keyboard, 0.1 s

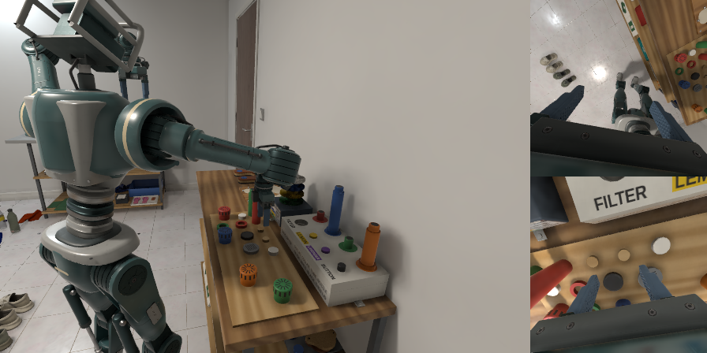R 16 484 923, 2 100 0, 29 0 -96, 67. L -524 80 1142, 0 100 0, 90 0 -44, 110. Base. Camera 583, 2 32 95, 100 -5 0

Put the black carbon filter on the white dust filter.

R> a16 f15 w2 j1
